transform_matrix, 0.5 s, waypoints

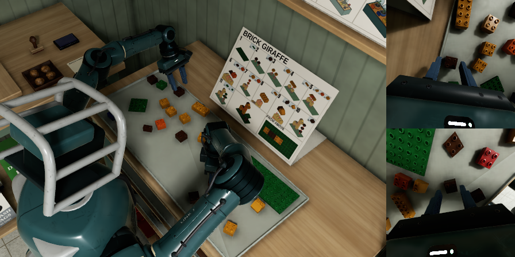R 446 33 57, -1 0 -100, -71 -70 0, 44. L 577 445 55, 6 -33 -94, -99 -17 0, 43. Base. Camera -1 -532 1140, 35 54 -77, 83 -55 -1
right matrix: 0.700 -0.714 -0.005 0.446 -0.714 -0.700 0.002 0.033 -0.005 0.002 -1.000 0.057; gripper: 0.044
left matrix: 0.158 -0.986 0.055 0.577 -0.930 -0.167 -0.326 0.445 0.331 0.000 -0.944 0.055; gripper: 0.043
base: 0.000 0.000 0.000

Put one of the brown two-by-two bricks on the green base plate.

right matrix: 0.706 -0.708 -0.005 0.446 -0.708 -0.706 0.002 0.034 -0.005 0.002 -1.000 0.027
left matrix: 0.158 -0.986 0.055 0.577 -0.931 -0.167 -0.326 0.446 0.331 0.000 -0.944 0.055
